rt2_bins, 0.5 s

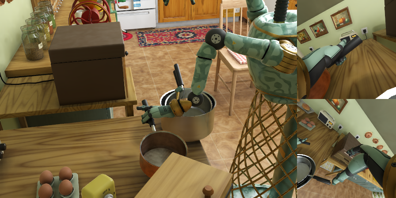R 415 -37 486, 0 0 -100, 100 0 0, 81, tips 13 -10 103, 18 89 104, 3 90 105. L 535 207 114, 55 -23 -80, -75 -55 -36, 0, tips 52 -83 64, 18 -37 66, 4 -40 65. Camera 431 1147 770, 8 -86 -51, -100 -7 -4

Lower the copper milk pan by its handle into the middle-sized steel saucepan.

0 128 128 128 128 128 128 0 128 128 128 128 128 128 128 128 128 124 126 149 134 126 126 255 128 128 128 128 128 128 128 128 128
